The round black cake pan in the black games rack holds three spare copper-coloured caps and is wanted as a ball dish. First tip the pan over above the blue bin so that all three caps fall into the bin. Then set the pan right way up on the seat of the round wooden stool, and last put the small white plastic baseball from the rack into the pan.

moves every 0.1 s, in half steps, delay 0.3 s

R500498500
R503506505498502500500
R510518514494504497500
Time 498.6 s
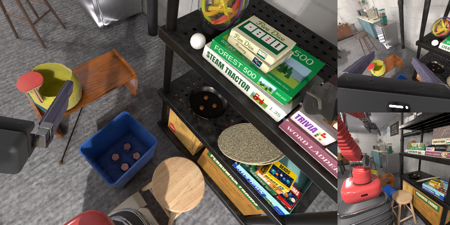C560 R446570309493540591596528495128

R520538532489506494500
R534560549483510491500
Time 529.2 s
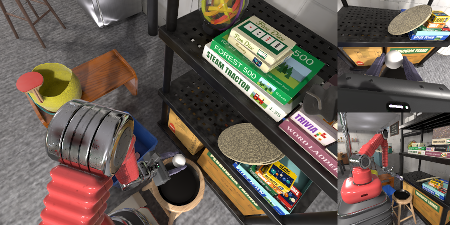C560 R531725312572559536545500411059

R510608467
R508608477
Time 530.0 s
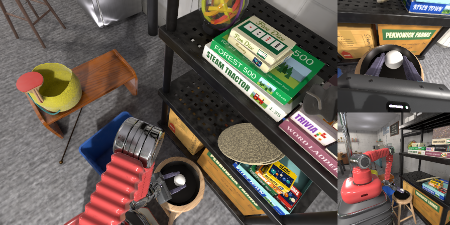C560 R534765301573559534543500410059

R500514500
R498508500
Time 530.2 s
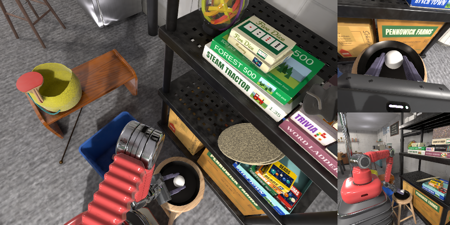C560 R534770301573560534543500410059

hold
hold
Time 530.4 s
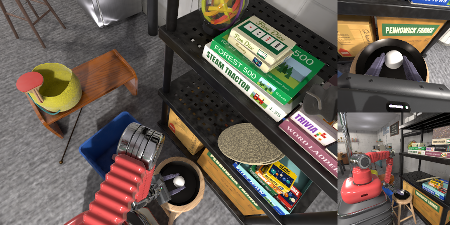C560 R534772301573559534543500409059

hold
R500498500500500500521
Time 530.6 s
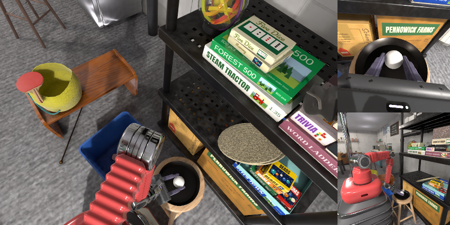C560 R534772301573560534543500410059

hold
hold
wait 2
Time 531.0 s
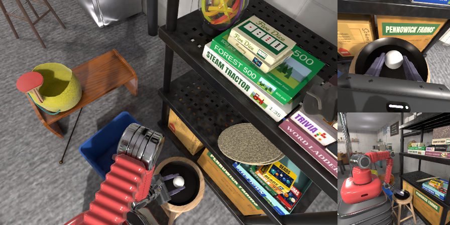C560 R534772301573560534543500410059

hold
hold
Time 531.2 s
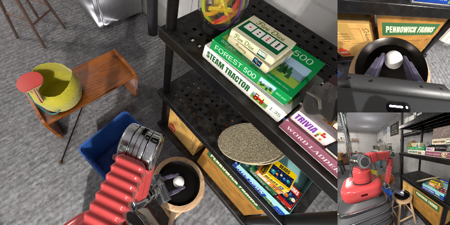C560 R534772301573560534543500410069

hold
R498490498
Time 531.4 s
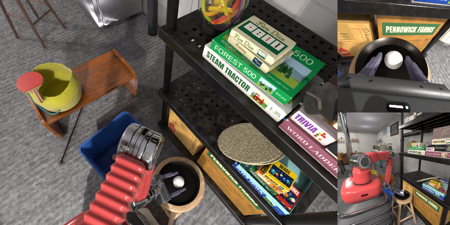C560 R534772301573560534543500410080

R494476497
R487452493
R478422490
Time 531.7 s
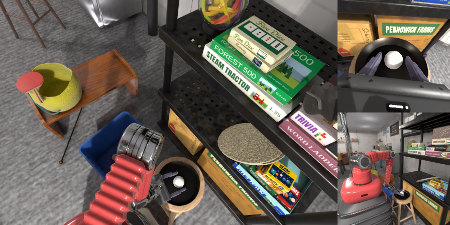C560 R534772301573560534543500410080

R470400486500500500516
R468390486
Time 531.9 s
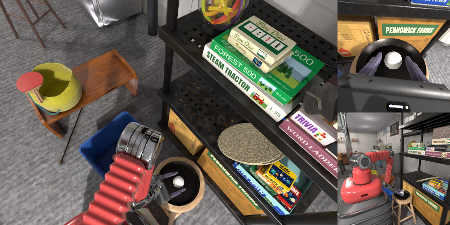C560 R533768300573560534543500410080

R468392486500502500532
R468398486
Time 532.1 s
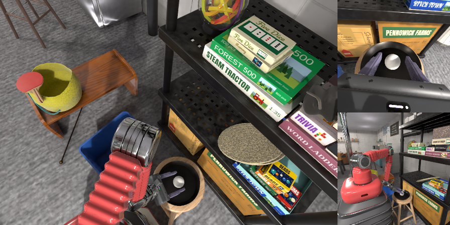C560 R530758299572560534543500410080

R474418487500500500540
R483442491500500498536
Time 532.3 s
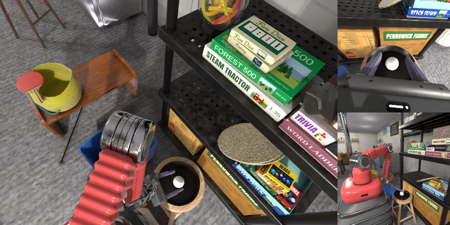C560 R527748298572560534543500409083

R491468496
R496486499
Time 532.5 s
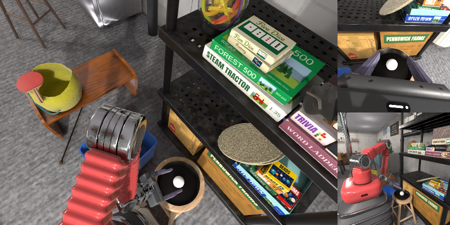C560 R524739296572560534542500409101

hold
hold
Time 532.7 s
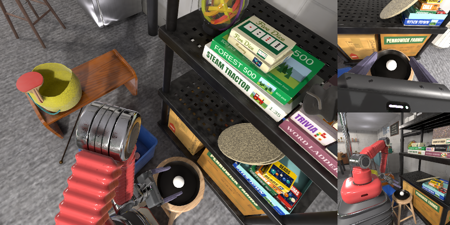C560 R523735296573560534542500409119

hold
hold
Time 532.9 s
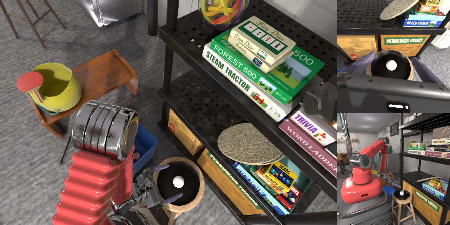C560 R523735296573559534542500409128

hold
hold
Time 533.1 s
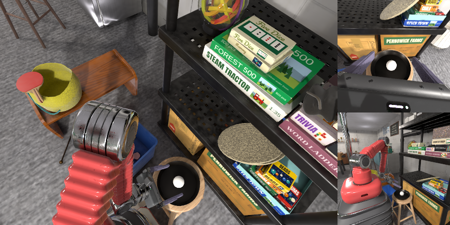C560 R523735296573559534542500409128

hold
hold
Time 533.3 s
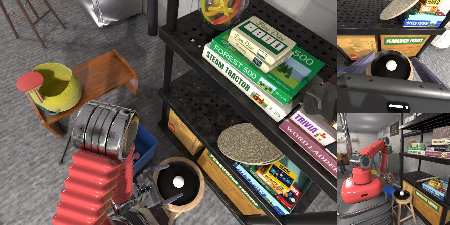C560 R523735296573559534542500409128

hold
hold
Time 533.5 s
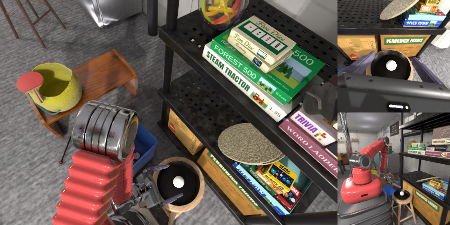C560 R523735296573559534542500409128

hold
hold
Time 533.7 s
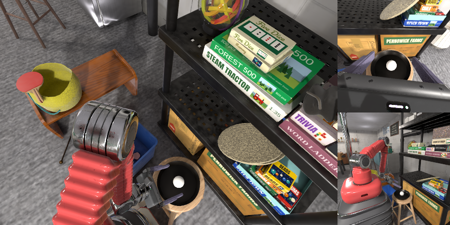C560 R523735296573559534542500409128

done
